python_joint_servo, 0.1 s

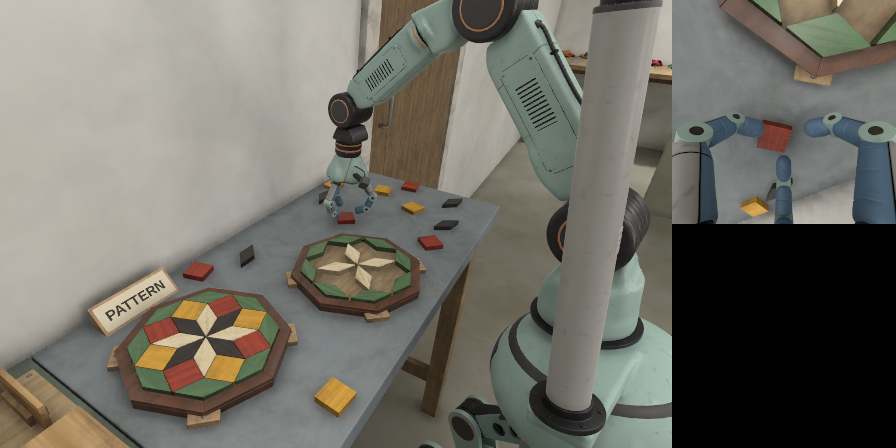R joints -4 23 101 -1 46 -35, 478 34 41, 1 0 -100, 77 63 1, 48, tips 0 -32 133, 28 16 133, -28 16 133. Torso joints 216. Base. Camera -164 699 525, 62 -61 -49, -69 -72 3
arm.servo_j([-0.069, 0.401, 1.756, -0.018, 0.798, -0.607])
arm.gripper.move(0.048)
arm.move_thumb(0.000, -0.032, 0.133)
arm.move_index(0.028, 0.016, 0.133)
arm.move_middle(-0.028, 0.016, 0.133)
torso.move(0.216)
base.move(0.000, 0.000, 0.000)

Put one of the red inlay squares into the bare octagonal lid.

arm.servo_j([-0.036, 0.462, 1.696, -0.009, 0.802, -0.686])
arm.move_middle(-0.028, 0.015, 0.133)
